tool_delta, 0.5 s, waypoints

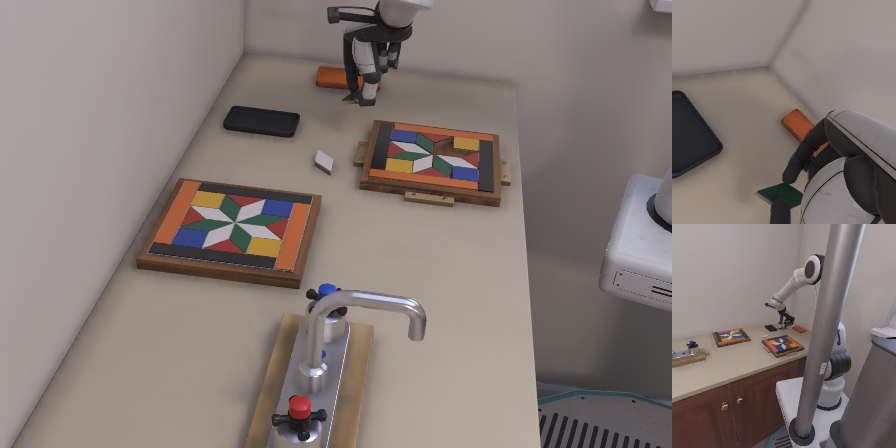R 89 707 1534, -2 100 1, -23 -1 97, 11, tips 24 44 155, 25 89 156, 9 63 89, -14 60 80, -31 59 72. Base. Camera 768, 4 54 84, 100 -7 0

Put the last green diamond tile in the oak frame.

R389384507501499534489t501509496i501491496m500500500r500500500l501500500 B500500500
